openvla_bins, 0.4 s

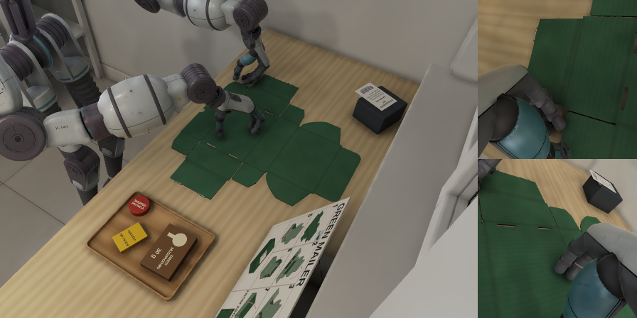R -5 -95 1241, -1 65 76, 96 -21 19, 82, tips 20 5 153, 29 107 154, 6 108 154. L 10 -287 1390, -55 56 62, -80 -14 -58, 20, tips 21 -38 153, 29 -77 154, 6 -79 154. Base. Camera 928, 2 -63 -78

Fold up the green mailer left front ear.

128 128 128 128 128 128 170 128 128 128 128 128 128 128 128 128 126 126 121 128 128 128 44 128 128 128 127 128 128 128 128 128 128 128 128
